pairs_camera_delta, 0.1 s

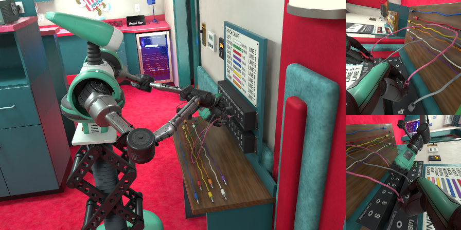R 234 4 1370, 75 56 35, -12 -40 91, 2, tips 15 35 124, 16 59 126, 7 45 65, -10 42 57, -21 41 52. L 224 44 1536, 76 55 35, -12 -40 91, 2, tips 16 -35 124, 16 -59 126, 7 -45 64, -10 -42 57, -21 -41 52. Base. Camera 1638, -8 -91 -41

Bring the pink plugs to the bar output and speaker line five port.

R: position x=+0 y=+0 z=+0 grip=-2 thumb thumb_x=+1 thumb_y=+8 thumb_z=-2 index index_x=+1 index_y=-8 index_z=-2 middle middle_x=+0 middle_y=+0 middle_z=+0 ring ring_x=+0 ring_y=+0 ring_z=-1 little little_x=+0 little_y=+0 little_z=+0 | L: position x=+0 y=+7 z=+4 grip=-2 thumb thumb_x=+1 thumb_y=-7 thumb_z=-2 index index_x=+1 index_y=+7 index_z=-2 middle middle_x=+0 middle_y=+0 middle_z=+0 ring ring_x=+0 ring_y=+0 ring_z=+0 little little_x=+0 little_y=+0 little_z=+0 | base forward=+0 left=+0 turn_left=+0.0
